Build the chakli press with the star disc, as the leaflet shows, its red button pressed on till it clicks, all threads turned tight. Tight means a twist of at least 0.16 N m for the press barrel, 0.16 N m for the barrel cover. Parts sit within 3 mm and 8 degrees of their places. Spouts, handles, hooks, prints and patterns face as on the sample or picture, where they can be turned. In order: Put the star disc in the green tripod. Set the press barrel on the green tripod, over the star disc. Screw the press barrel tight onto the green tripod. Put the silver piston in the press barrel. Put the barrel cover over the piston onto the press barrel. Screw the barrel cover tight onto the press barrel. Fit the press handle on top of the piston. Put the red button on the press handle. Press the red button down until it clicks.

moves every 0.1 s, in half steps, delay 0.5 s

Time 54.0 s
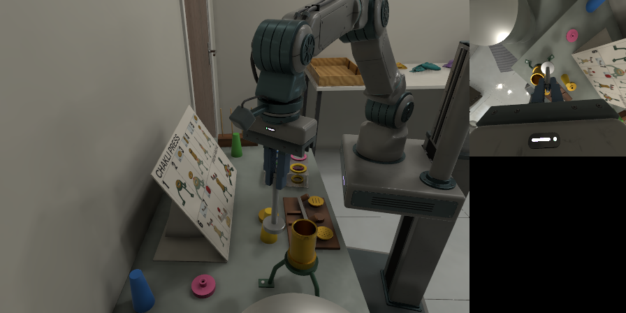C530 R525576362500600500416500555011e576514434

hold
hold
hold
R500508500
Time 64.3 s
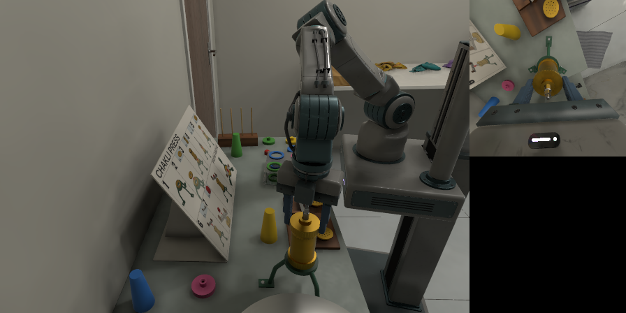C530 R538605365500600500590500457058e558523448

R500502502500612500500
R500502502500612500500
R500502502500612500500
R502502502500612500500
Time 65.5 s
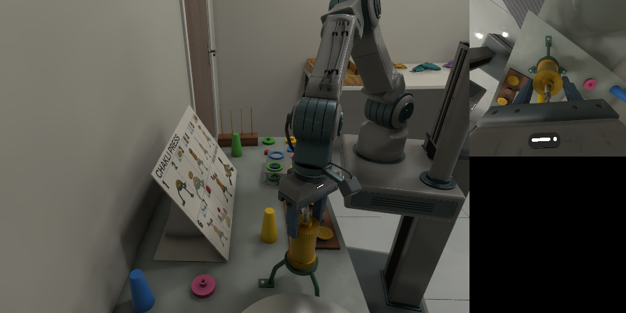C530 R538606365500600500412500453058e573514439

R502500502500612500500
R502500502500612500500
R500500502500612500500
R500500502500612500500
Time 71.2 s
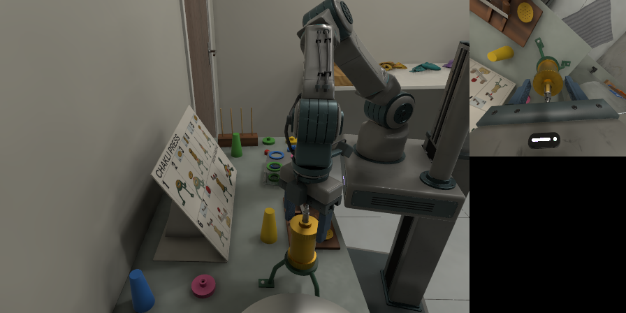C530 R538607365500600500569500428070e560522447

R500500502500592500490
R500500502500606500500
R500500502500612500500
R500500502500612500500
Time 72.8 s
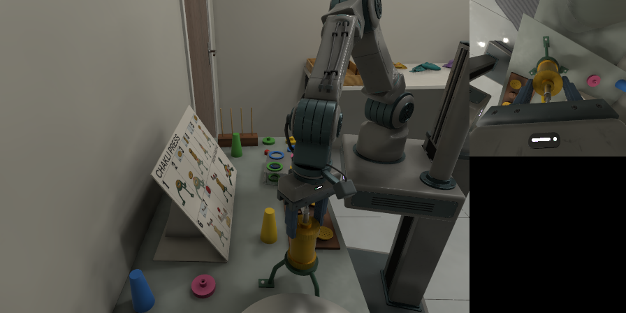C530 R538607365501600499407500462058e574514438

R502500502500610500500
R502500502500610500500
R500500502500612500500
R500500502500612500500
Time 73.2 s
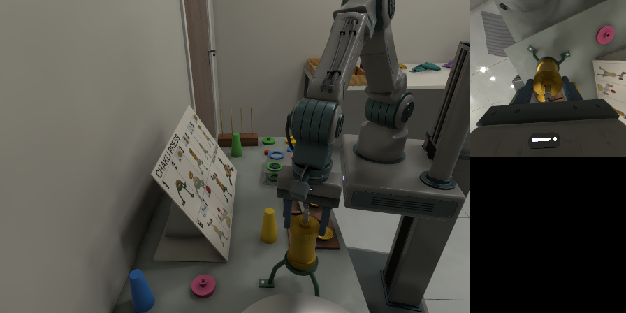C530 R538607365500600499410500543058e579512435

R500500502500612500500
R500500502500612500500
R500500502500612500500
R500500502500612500500
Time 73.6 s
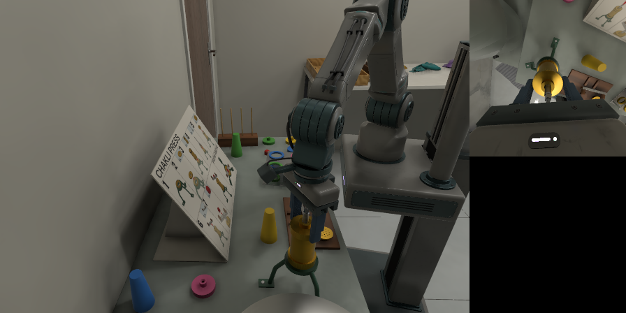C530 R538607365500600500471500596058e584512431

R500500502500612500500
R500500502500610500500e526504478
R498500502500610500500
R498498502500610500500
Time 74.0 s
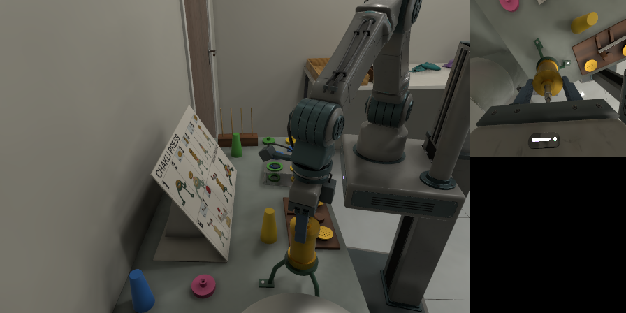C530 R538607365500600500552500585058e588512427

R498498502500600500500
R498498504500584500500
R498498502500550500500
hold
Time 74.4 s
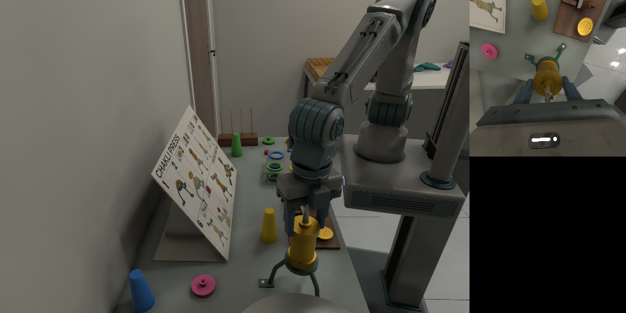C530 R538607365500600500598500519058e593512423

hold
hold
R498498504500496500512
R498498504500488500500
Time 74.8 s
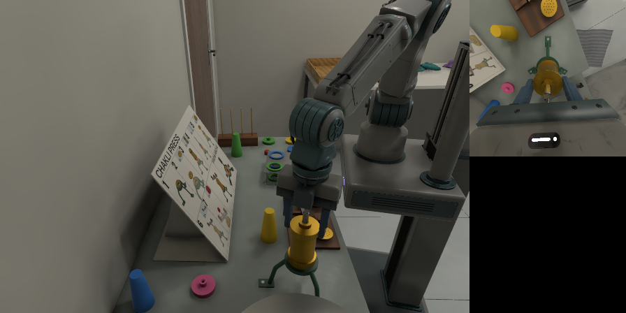C530 R538607364500600500586499448058e598513419

R498498502500462500500
R502500498500430500500
R502500498500406500500
R500500500500394500500
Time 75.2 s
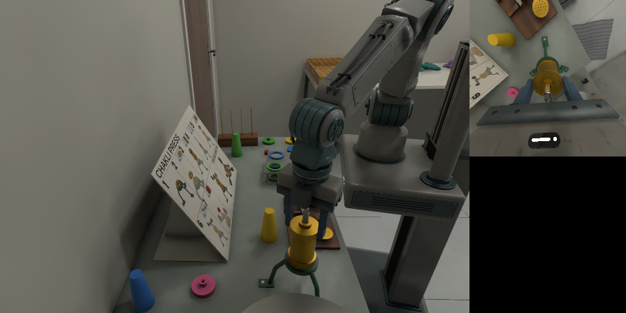C530 R538607364500600500582500442058e598514419

R500500500500390500500
R502500500500388500500
R502500500500388500500
R500500500500390500500
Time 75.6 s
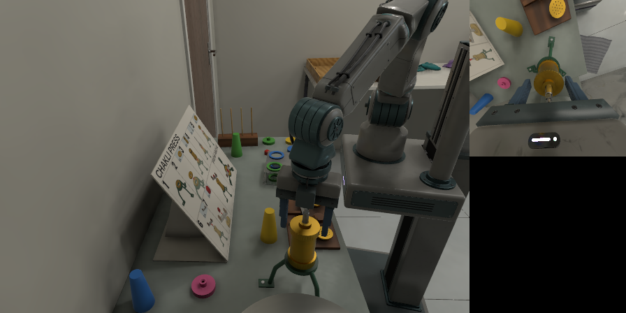C530 R538607365500600500597500475070e596513421

R500500500500390500500
R502500500500388498500
R502500502502388498500
R500500502500388500500
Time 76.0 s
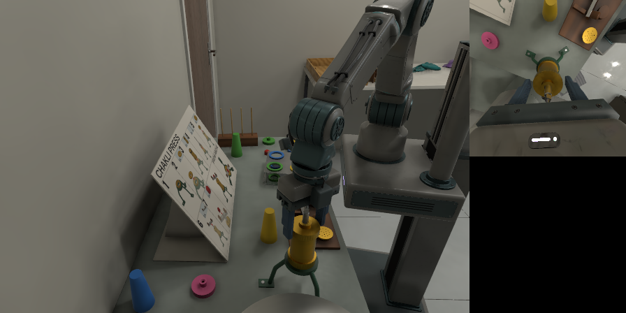C530 R538607365500600500584500554070e592512425

R500500500500388500500
R500498502500390500500
R500500500500390500500
R500500500500388500500
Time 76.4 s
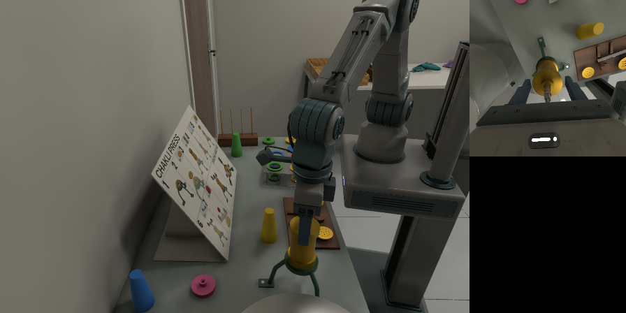C530 R538607365500600500516500599070e587512429

R500500502500388500500
R500500502500388500500
R500500500500388500500
R500500500500388500500e482506512
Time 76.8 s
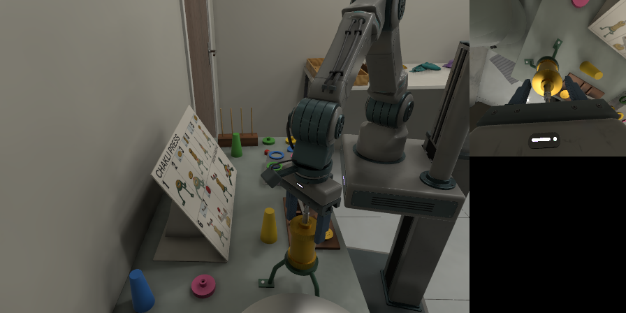C530 R538607365500600500438500579070e582512432

R500500500500390500500
R502500500502390500500
R500500500500388500500
R500500500500388500500
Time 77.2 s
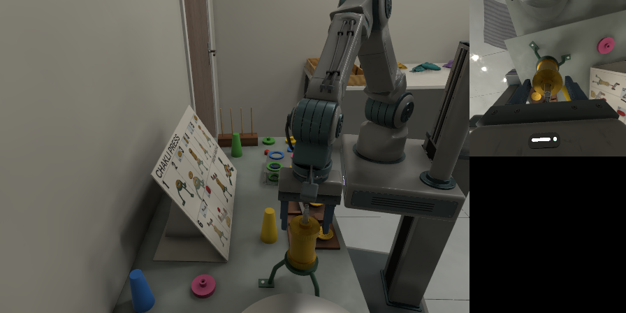C530 R538607365500600500400500506070e577513436

R500500500500388500500
R500498500500388500500
R500500500500388500500
R500500500500390500500
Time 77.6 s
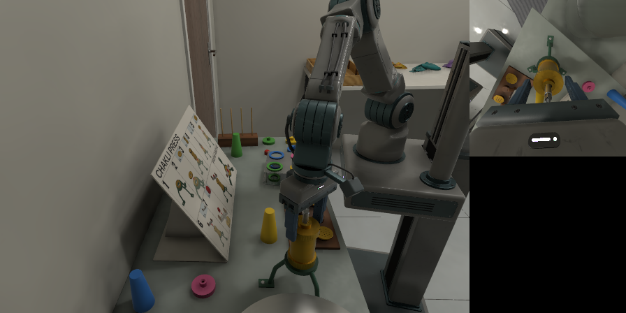C530 R538607365500600500428501431070e572515439

R500500500500390500500
R500500500500390500500
R500500500500400500500
R500500500500418500460
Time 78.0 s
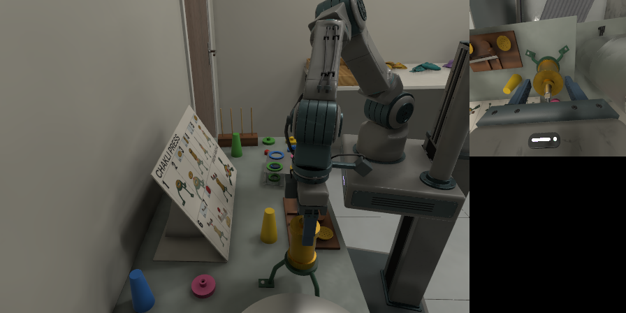C530 R538607365500600500504500400070e567517443

R500500500500454500460
R500500500500492500460
R500500500500530500490
R500500500500560500490
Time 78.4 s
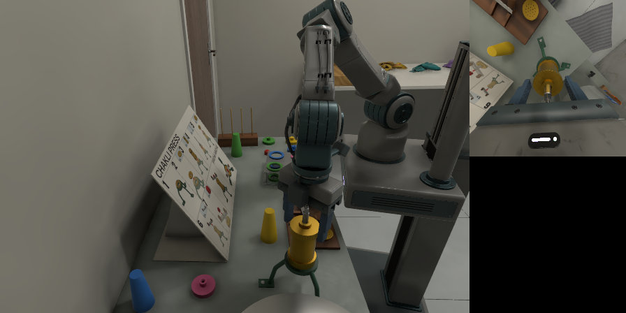C530 R538607365500600500575500434070e560521446

R500500500500586500490
R500500502500602500500
R500500502500610500500
R500500502498612500500
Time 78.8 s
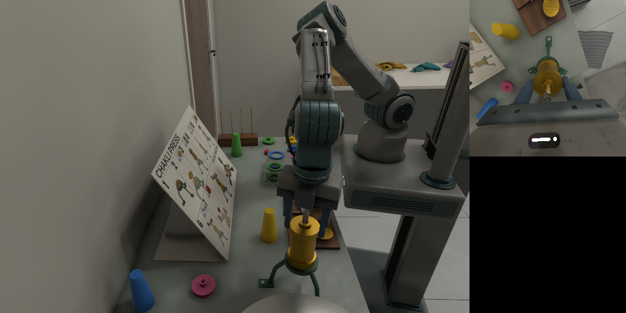C530 R538607365500600500589500454058e558523447

R500500502498612500500
R500500502500612500500
R500500502500612500500
R500500502500612500500
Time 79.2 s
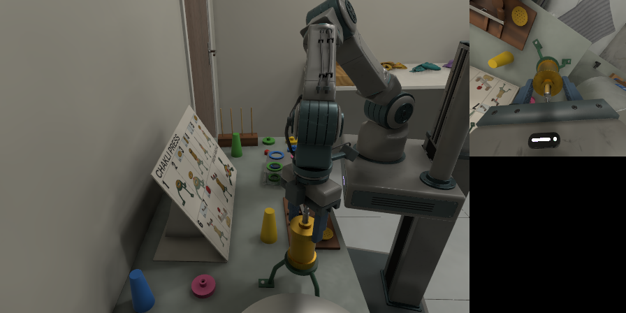C530 R538607365500600500542500409058e562520445

R500500504500612502500
R500500504500612502500
R500500504500610502500
R500500504500610502500
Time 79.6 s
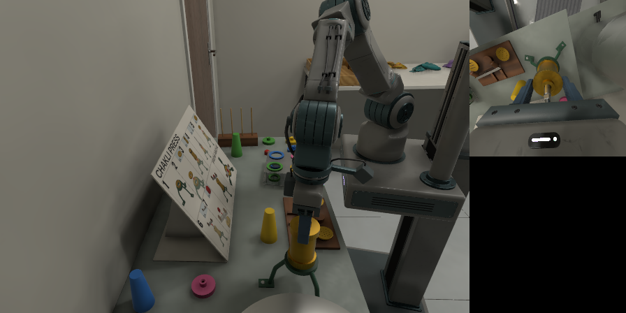C530 R538607365500600500461500408058e568517441

R502498504500612502500
R502498504500612502500
R502498504500612502500
R502498504502612500500
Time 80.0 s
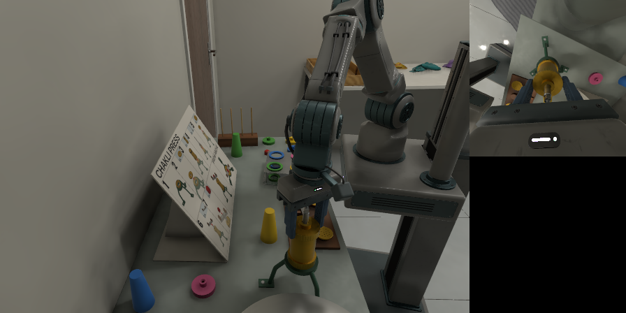C530 R538607365501600500406501467058e574514438

R500498502502612500500
R500498502502610500500
R500498502500610500500
R500498502500612500500
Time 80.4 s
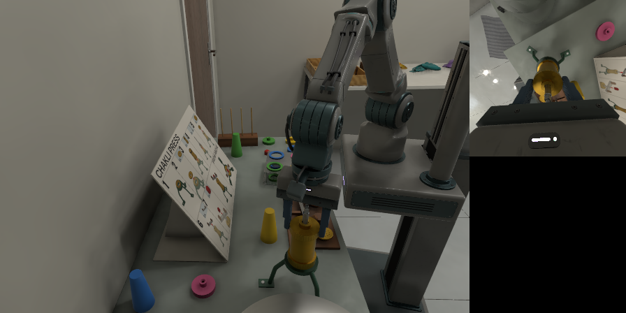C530 R538607365500600499412501548058e579513434

R500498502500612500500
R500498502500612500500
R500498502500612500500
R500498502500612500500
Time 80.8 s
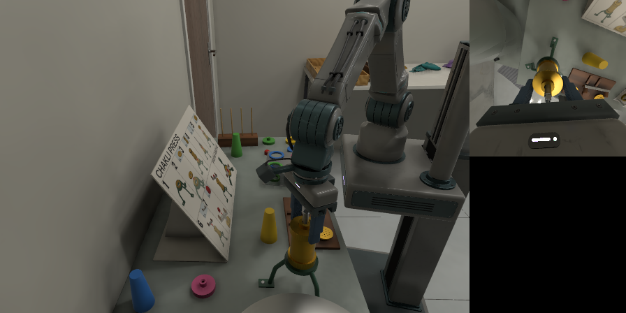C530 R538607365500600500476501597058e584512431

R500498502500612500500
R498498502500610500500
R498498502500600500500
R498498502500588500500
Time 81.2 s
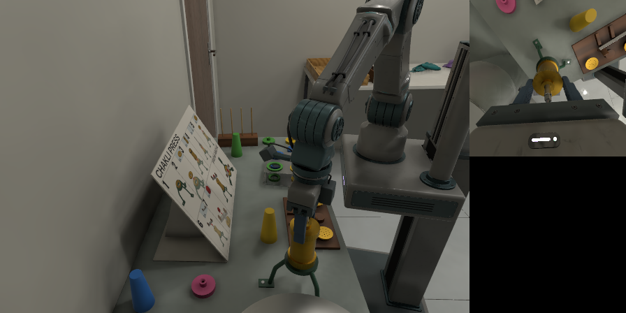C530 R538607365500600500565500576058e590512426

R498498502500578500500
R498498502500572500500
R498498502500566500500
R498498502500560500500
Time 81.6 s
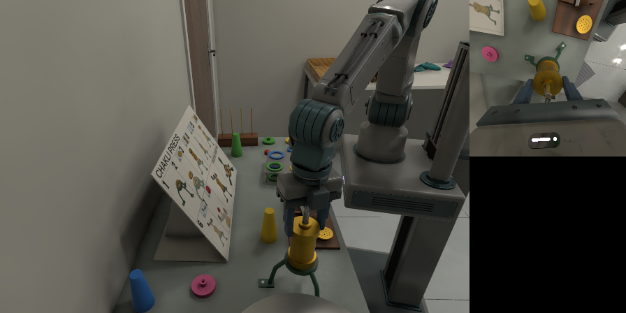C530 R538608365500600500599500515058e593512423

R498500502500540500500
hold
hold
R498500502500504502511
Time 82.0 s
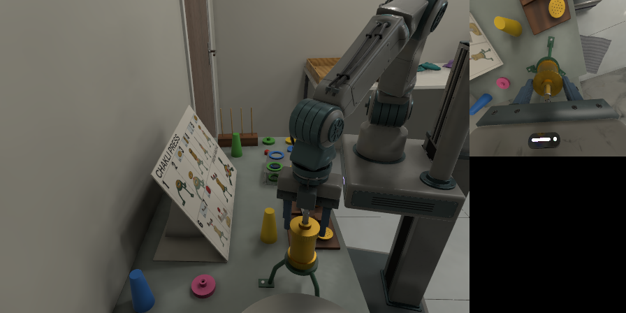C530 R538607365500600500593499462059e596513421

hold
hold
R500500500
R500496500
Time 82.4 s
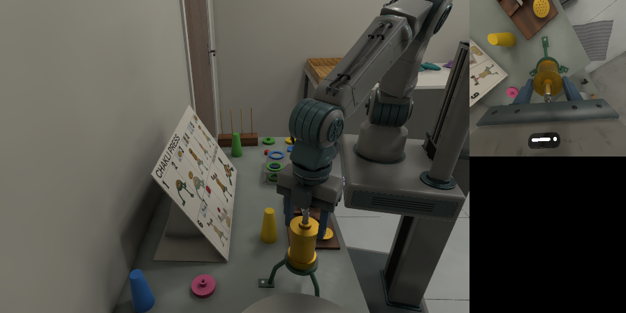C530 R539607365501600500582499443058e598514419

R502474504500498500500
R506454512500494500460
R519456540502476498500
R531470570504454498500
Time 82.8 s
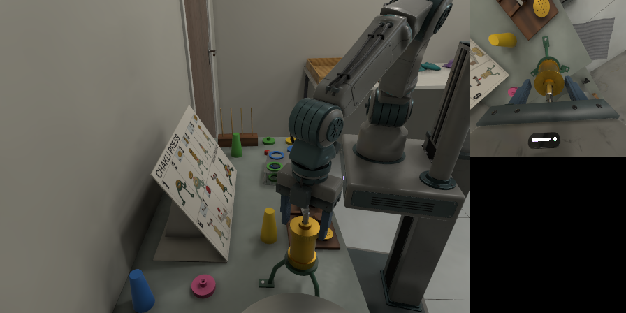C530 R538607365500600500581500442069e598513419

R541484591504428498500
R545492599506410498500
R545500601508400498500
R543510597508398500500
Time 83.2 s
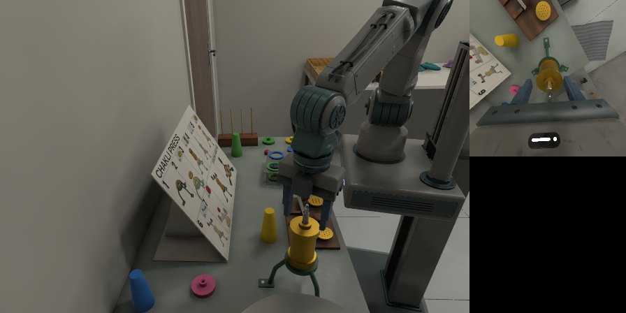C530 R539601367500600500584500445049e599511422

R539530591508398502500
R535550582506398502500
R527572564506398502500
R519586546506400504500
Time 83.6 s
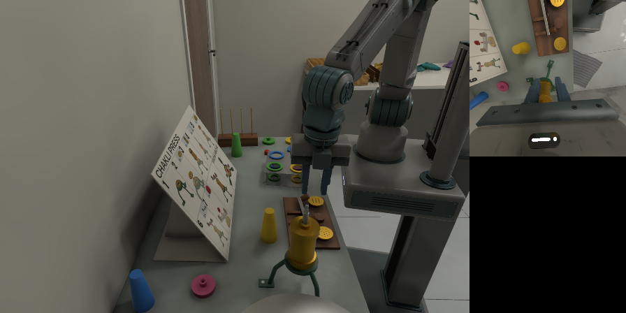C530 R547598386500600503600500498029e604501437

R512596530504402506500
R506596518502408506500e469518462
R504580508502430504500
R504560502502454502500
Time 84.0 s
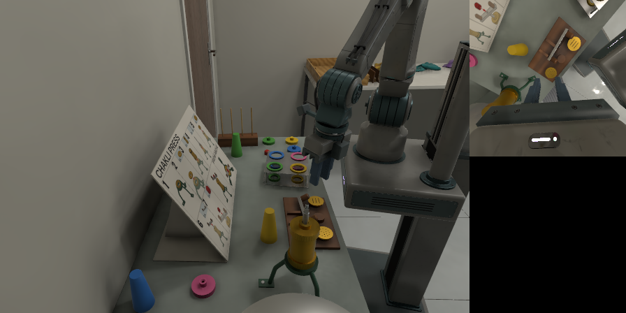C530 R555606405494600506573501568029e608495451

R502532500500478500500
hold
hold
hold
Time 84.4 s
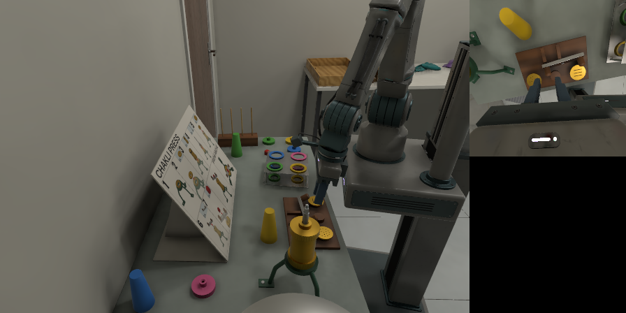C530 R557627411487599501512500599029e604497448

R496522500500500502495
R492542500
R492544500
R494534500
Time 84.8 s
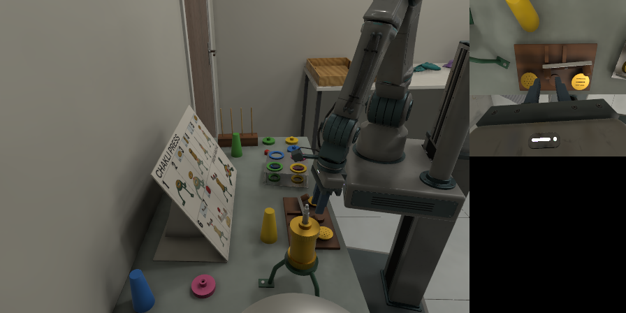C530 R558633411487599500497500600029e599500443

R498524502
R498516500
hold
R500502500
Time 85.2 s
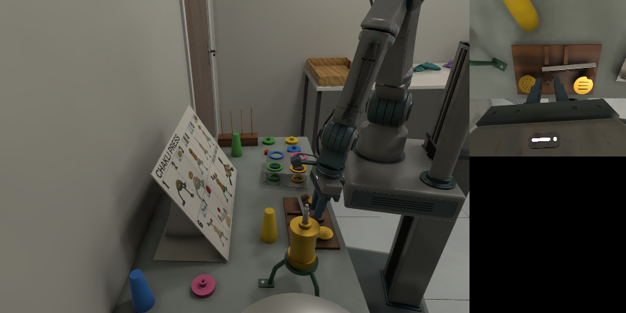C530 R557638411486599500497500600024e597502439

R500500500500500500475
hold
hold
hold
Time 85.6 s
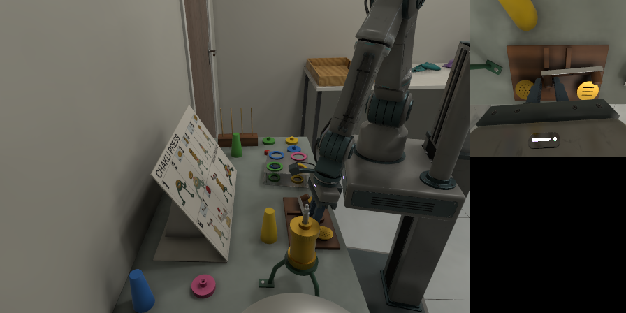C530 R556643411486599500497500600024e594505435

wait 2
R500476502
R500452500500498500500
R498436492500488496500
R494432480502474490500
R492432474504452484500
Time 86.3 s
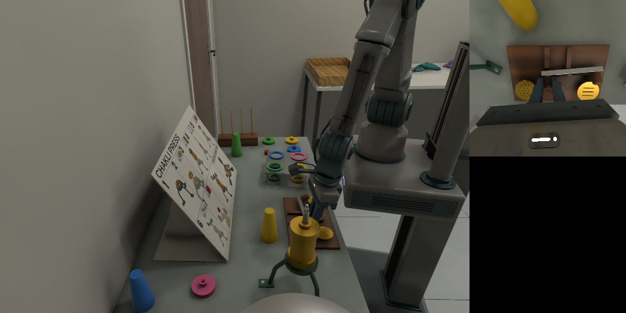C530 R556643411486599500498500600017e593505435

R494434472508430478500
R492436472512414474500
R492436472518404472500
R490436476524400474500
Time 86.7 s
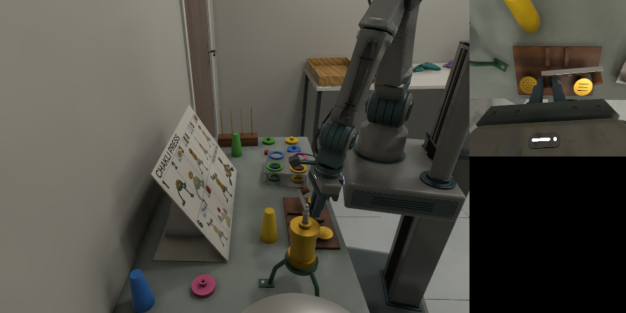C530 R556635410487599499494500600017e597501442

R488434478528398480500
R484434478532398486500e490516464
R482434478534398492500
R480434476536400498500
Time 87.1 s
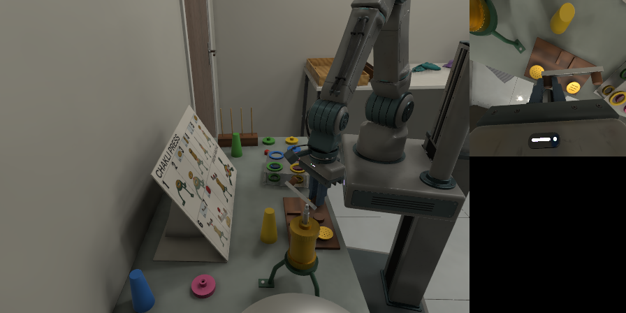C530 R554620404502600502448499586017e594499450

R476432474536400506500
R474432470534398512500
R472432466530398516500
R471432460526400522500
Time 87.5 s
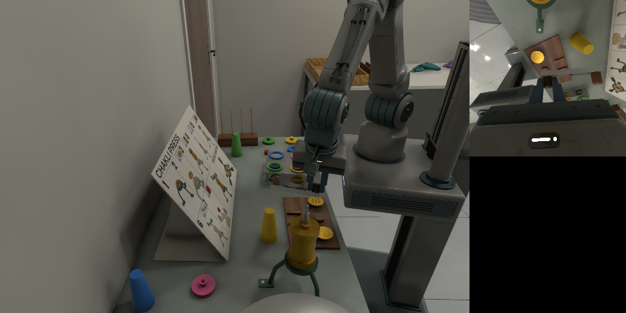C530 R552606399507596527403499526017e589502445

R469436454520402526500
R471452446514410528500
R475474444510422526500
R483508458506444518500
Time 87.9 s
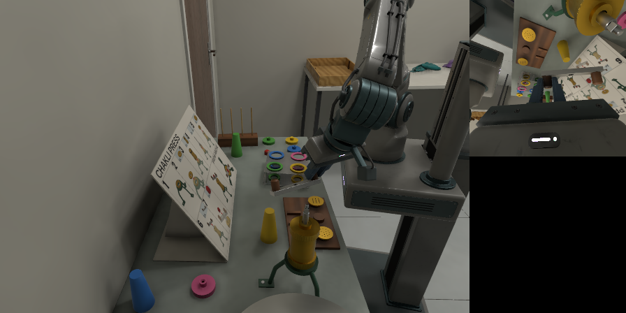C530 R547592393475586545412499452017e593503440

R492536478502466510500
R498532494498484504500
R500514500
hold
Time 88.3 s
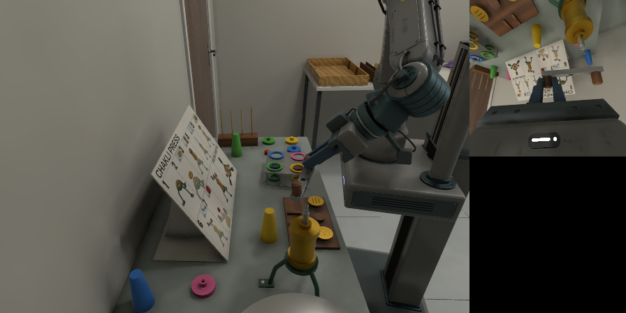C530 R540579383434571524466499406017e601498445

R500500502500500500500
R500500502
R500510502
R500520500
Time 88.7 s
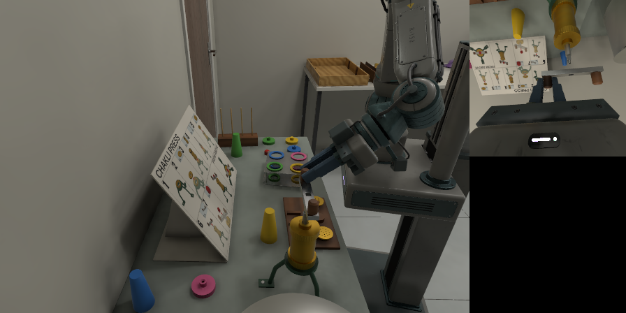C530 R538583377423563504495500400017e602498446

R498526500
R500526500
R500522500
R502518500
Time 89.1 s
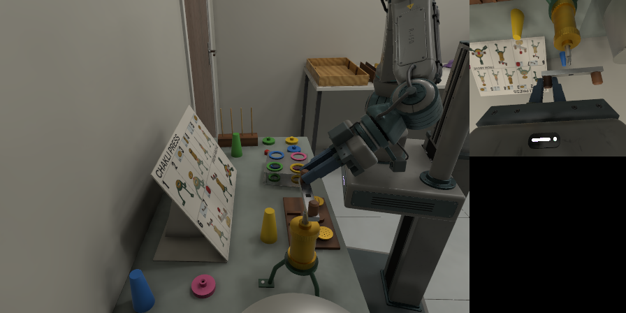C530 R538583377423563504495500400017e602498446

hold
R500502502
hold
hold
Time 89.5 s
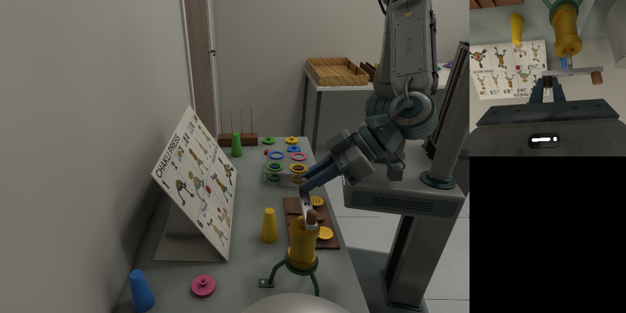C530 R538589377423563504495500400017e600499444

R500500500500500500511
hold
R500494500
R500466502
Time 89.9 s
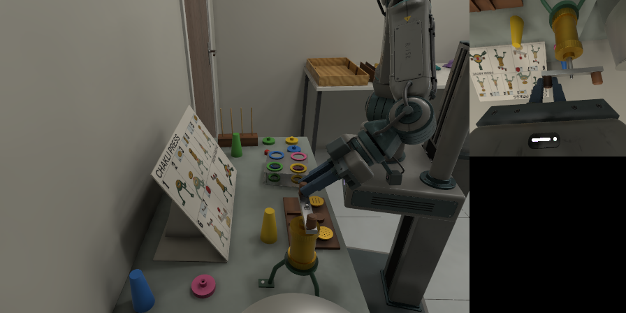C530 R538591377423563504495500400017e600500443

R498438506500500500506
R492432532500504498500
R483444560500508496500
R475476586498514492500
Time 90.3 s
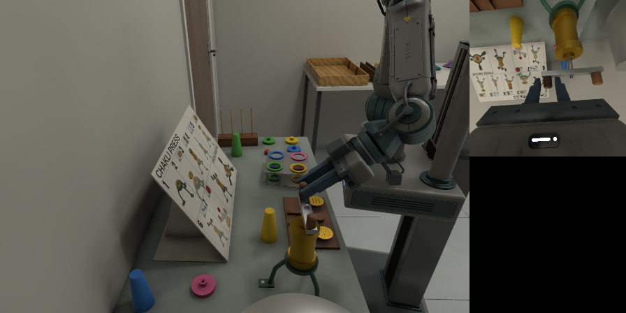C530 R538591377423563504495500400028e600500443

R471510600498520488500
R471534604498526484500
R473544602496532482500
R477548602494534480500
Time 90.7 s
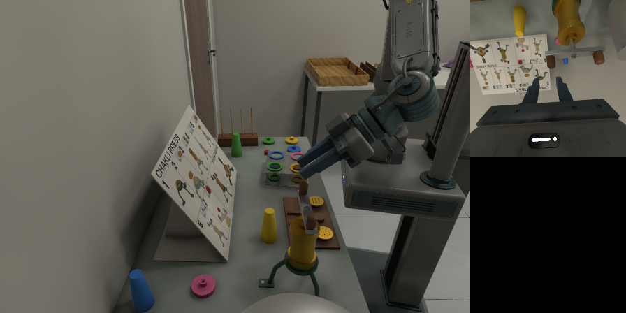C530 R536579382423564505493500400034e604497449

R481550602494534480500
R485550602492534482500
R489548600490534482500
R493548602490534482500
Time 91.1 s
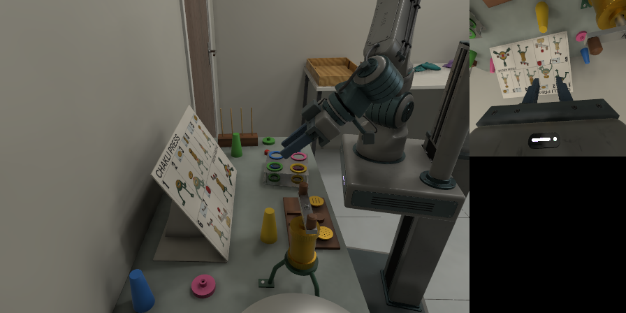C530 R530582402432571516477500403034e608494458

R495548602490534484500
R499548600488534484500
R503546600486534486500
R507546600486534486500
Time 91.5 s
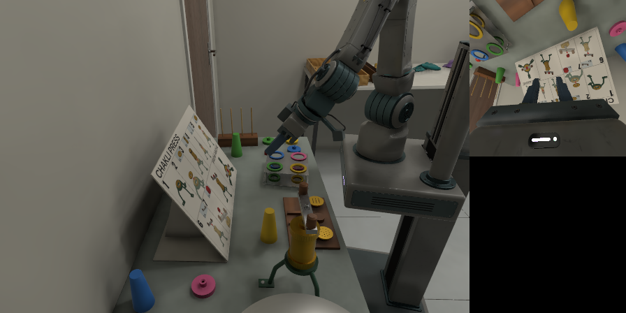C530 R526593424448581527453499412034e605494461

R509546600484534486500
R511544600484534488500
R513542600484534490500
R515542598484532490500
